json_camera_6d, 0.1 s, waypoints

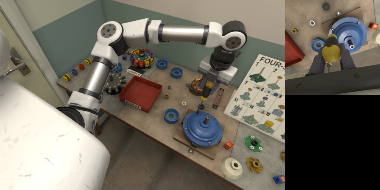R 255 -24 625, 0 63 77, 76 50 -42, 30. Base. Camera 1499, -1 -63 -77
{"arm": {"position": [0.255, -0.024, 0.625], "rotation": [0.655, -0.585, 0.477, 0.755, 0.505, -0.418], "gripper": 0.030}, "base": [0.000, 0.000, 0.000]}

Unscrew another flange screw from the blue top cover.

{"arm": {"position": [0.255, -0.021, 0.627], "rotation": [-0.032, -0.772, 0.635, 0.999, -0.023, 0.023], "gripper": 0.020}, "base": [0.000, 0.000, 0.000]}
